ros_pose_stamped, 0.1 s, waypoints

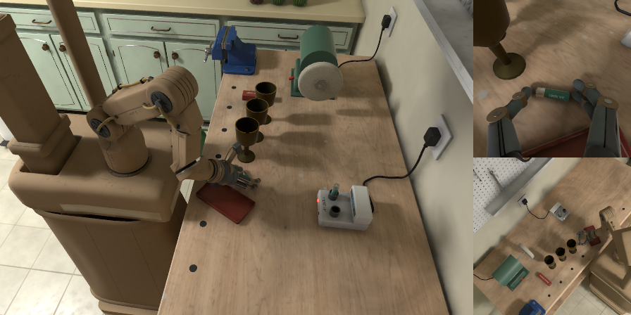R 372 49 18, 59 49 -64, 70 -71 10, 58, tips 0 -37 122, 10 36 123, -10 36 123. Camera 417 -539 740, -9 67 -74, 99 13 0
pose: {position: {x: 0.3718, y: 0.0487, z: 0.0178}, orientation: {x: -0.831, y: -0.363, z: -0.406, w: 0.115}}
gripper: {position: 0.0584}
thumb: {thumb_x: 0.0000, thumb_y: -0.0368, thumb_z: 0.1222}
index: {index_x: 0.0097, index_y: 0.0360, index_z: 0.1231}
middle: {middle_x: -0.0097, middle_y: 0.0360, middle_z: 0.1230}

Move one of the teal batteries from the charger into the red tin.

pose: {position: {x: 0.3717, y: 0.0486, z: 0.0178}, orientation: {x: -0.831, y: -0.360, z: -0.408, w: 0.118}}
gripper: {position: 0.0514}
thumb: {thumb_x: 0.0000, thumb_y: -0.0318, thumb_z: 0.1222}
index: {index_x: 0.0097, index_y: 0.0310, index_z: 0.1231}
middle: {middle_x: -0.0097, middle_y: 0.0310, middle_z: 0.1230}
